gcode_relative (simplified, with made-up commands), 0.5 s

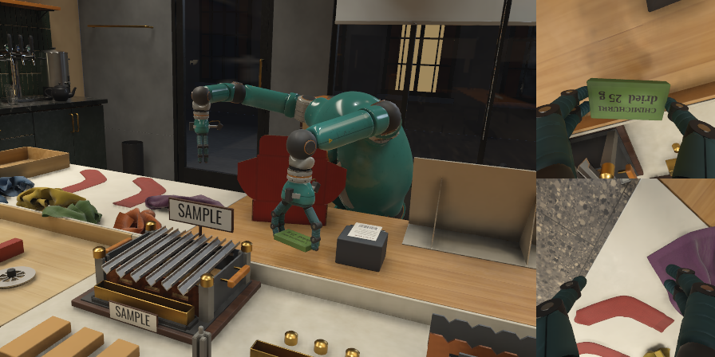R 557 -253 150, 0 0 -100, 26 97 0, 110, tips 0 -64 146, 12 63 147, -12 63 147. L 593 509 104, 0 0 -100, -30 95 0, 99, tips 0 61 146, 12 -55 146, -12 -55 146. Base. Camera 1155 1355 530, -47 -84 -26, -88 48 4

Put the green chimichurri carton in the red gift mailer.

T1 G91 G1 X0.0 Y0.0 Z0.0 A0.0 B0.0 C0.0 S110.7
T2 G91 G1 X-1.3 Y-17.5 Z29.0 A1.1 B-3.4 C-0.3 S83.8
